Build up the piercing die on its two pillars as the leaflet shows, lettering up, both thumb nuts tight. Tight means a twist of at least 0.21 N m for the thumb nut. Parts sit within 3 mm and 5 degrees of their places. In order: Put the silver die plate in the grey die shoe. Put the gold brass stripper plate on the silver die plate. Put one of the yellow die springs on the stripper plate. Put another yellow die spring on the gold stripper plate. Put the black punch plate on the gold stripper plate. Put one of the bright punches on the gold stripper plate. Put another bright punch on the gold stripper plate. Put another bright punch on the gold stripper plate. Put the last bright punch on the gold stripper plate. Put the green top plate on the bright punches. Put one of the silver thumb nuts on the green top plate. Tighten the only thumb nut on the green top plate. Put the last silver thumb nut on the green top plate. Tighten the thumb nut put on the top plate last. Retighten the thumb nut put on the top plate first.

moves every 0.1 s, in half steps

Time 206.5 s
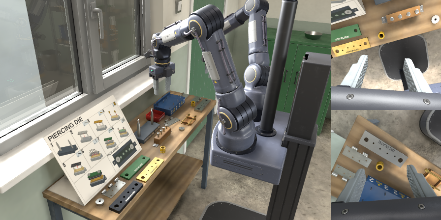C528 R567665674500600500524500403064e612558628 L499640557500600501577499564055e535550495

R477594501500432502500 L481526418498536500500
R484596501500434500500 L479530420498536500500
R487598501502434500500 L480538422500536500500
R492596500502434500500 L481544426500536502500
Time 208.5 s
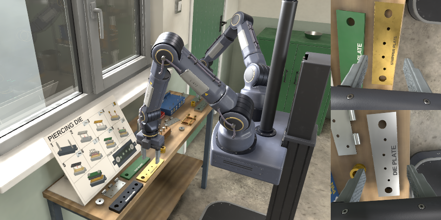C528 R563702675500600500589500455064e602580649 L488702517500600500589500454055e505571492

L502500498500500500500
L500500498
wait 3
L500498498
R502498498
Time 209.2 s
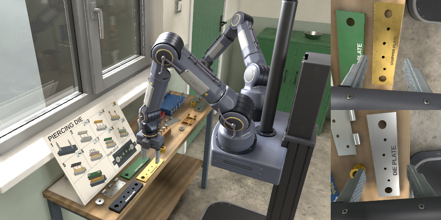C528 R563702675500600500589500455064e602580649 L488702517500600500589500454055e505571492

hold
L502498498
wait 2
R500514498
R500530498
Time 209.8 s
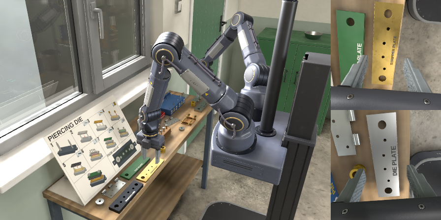C528 R563703675500600500589500455064e602581650 L488702517500600500589500454055e505571492

R500540500
R500540500
R500532498
R502522498
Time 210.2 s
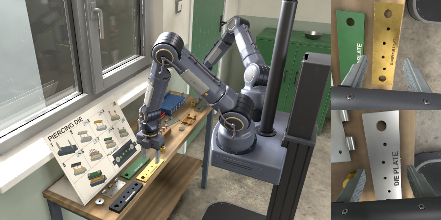C528 R563711675500600500589500455064e599586653 L488702517500600500589500454055e505571492

R502518498
R502514498
R500508500
hold
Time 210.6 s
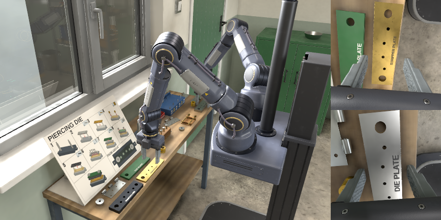C528 R563715675500600500589500455064e598589654 L488702517500600500589500454055e505571492

R500498498
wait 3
R500498498500500500460
R500498498500500500460
R500498498500500500460
hold
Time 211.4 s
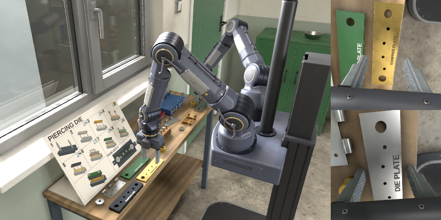C528 R563714675500600500589500455057e598589654 L488702517500600500589500454055e505571492

hold
R502498500500500500460
R502498498500500502490
R502498500500500500490
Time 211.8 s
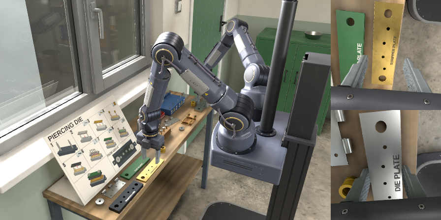C528 R563714675500600500589500455048e598589654 L488702517500600500589500454055e505571492

R500490498500500500490
R500474498
R500446500
R500414500
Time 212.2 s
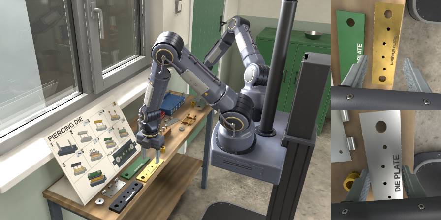C528 R563708675500600500589500455048e600586652 L488702517500600500589500454055e505571492

R492394490
R477396475
R460412457
R443428443
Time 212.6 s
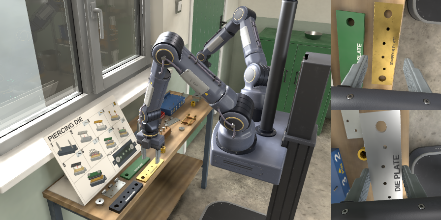C528 R557688668500600500589500454048e603572643 L488702517500600500589500454055e505571492

R435446433
R429458429
R428466427
R428472427
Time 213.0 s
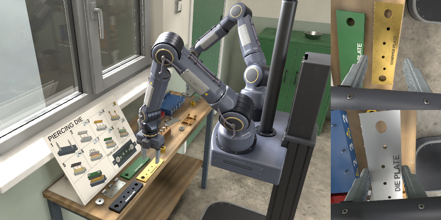C528 R541681654500600500589500454048e596568638 L488702517500600500589500454055e505571492

R426478425
R424484424
R426488425e447512489
R427488423
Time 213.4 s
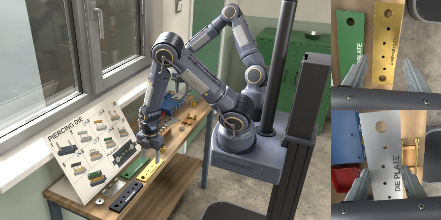C528 R525679638501600500589499454048e586569634 L488702517500600500589500454055e505571492

R426490425
R424492424
R426494425
R428494425
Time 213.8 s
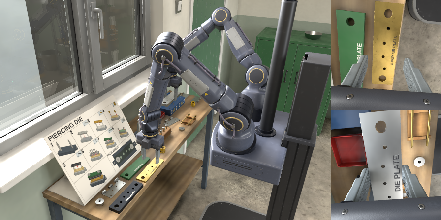C528 R508678621501600500589499454048e572572629 L488702517500600500589500454055e505571492

R426494425
R428494427
R426496425
R426498425
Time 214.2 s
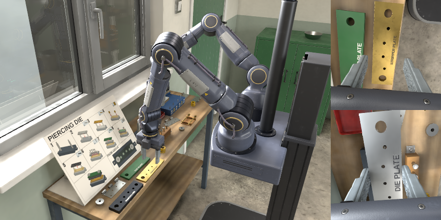C528 R492679605501600500589499454048e559577621 L488702517500600500589500454055e505571492

R432498428
R441498440
R453500453
R472502469
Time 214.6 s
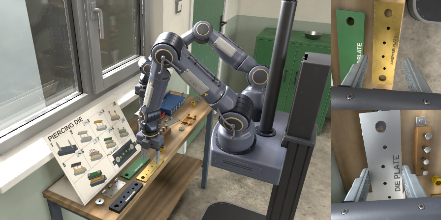C528 R480680593500600500589500455048e548584612 L488702516500600500589500454055e505571492

R487500485
R497496495
hold
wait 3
R503494503
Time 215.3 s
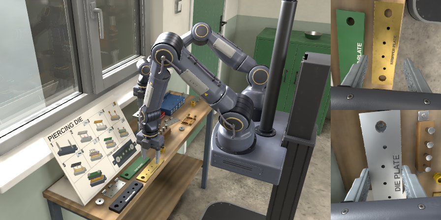C528 R478681592500600500589500455048e546586610 L488702516500600500589500454055e505571492

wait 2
R502492500
hold
R502494500
R502502500
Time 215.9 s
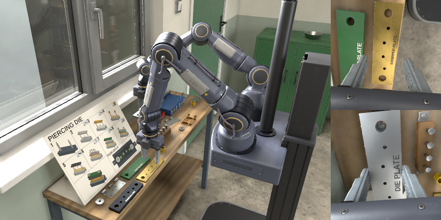C528 R478681592500600500589500455048e546586610 L488702516500600500589500454055e505571492

R502512500
R502520500
R502522500
R502520500
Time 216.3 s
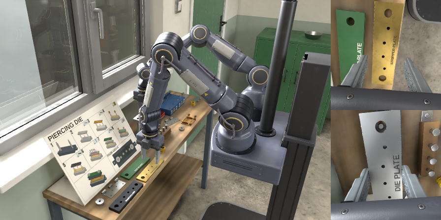C528 R478687592500600500589500455048e544589610 L488702516500600500589500454055e505571492

R502520500
R502524500
R502530500
R502538500
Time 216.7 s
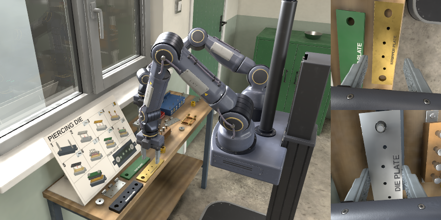C528 R478694592500600500589500455048e542592610 L488702516500600500589500454055e505571492

R502548498
R502550498
R502546500
R502534500
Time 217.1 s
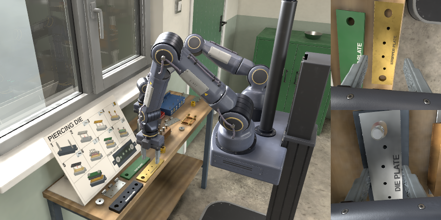C528 R478706592500600500589500455048e539599610 L488702516500600500589500454055e505571492

R502520500
R502506500
hold
hold
hold
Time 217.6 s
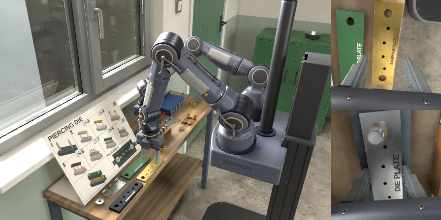C528 R478708592500600500589500455048e538602609 L488702516500600500589500454055e505571492

R502498498500500502513 L500512502
L500526502
L502540502
R502500500500502500500 L502546502
